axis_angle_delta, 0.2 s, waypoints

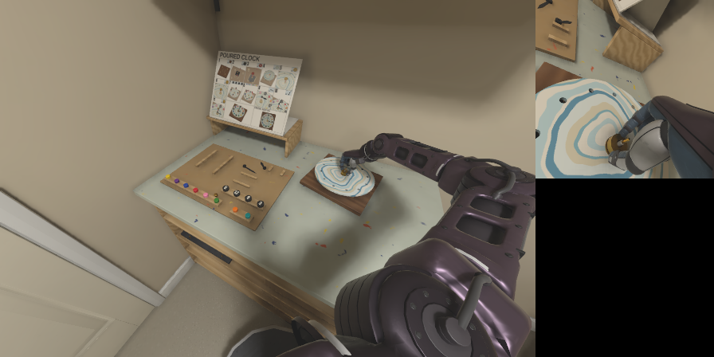R 392 -603 62, 0 1 -100, 97 -22 0, 11, tips 12 23 105, 14 54 106, 6 38 58, -9 35 52, -18 34 47. Base. Head -34 44. Camera 118 -50 530, 60 -40 -69, -56 -83 0

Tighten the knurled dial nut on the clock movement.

position: 0.0 0.0 0.0; rotation: -0.44 0.33 0.83 0.8; gripper: 1.5; thumb: 0.2 -0.4 0.0; index: -0.2 0.5 0.0; middle: 0.0 0.0 -0.1; ring: 0.0 0.0 0.0; little: 0.0 0.0 0.0
base: 0.0 0.0 0.0
head: 0.3 -0.1
